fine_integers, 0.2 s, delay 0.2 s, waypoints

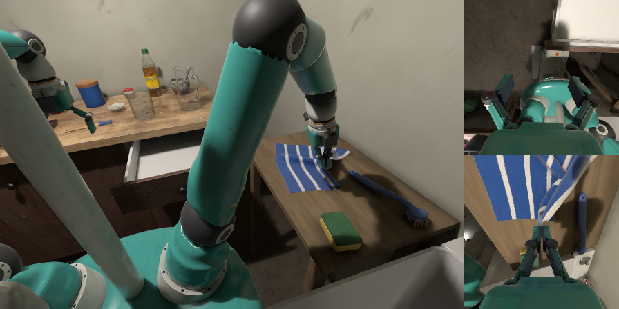R 197 -573 959, -3 -23 -97, -11 -97 23, 2. L 423 125 1082, 0 0 -100, 0 -100 0, 96. Camera -231 -185 1367, 80 -19 -57, -27 -96 -6
19732,-57302,95950,29013,-1695,-196,206,42290,12522,108234,-31415,-5,15,9600

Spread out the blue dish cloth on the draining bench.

20206,-51415,91058,28268,-1614,-349,5,42269,12488,108247,-31425,-4,5,9600
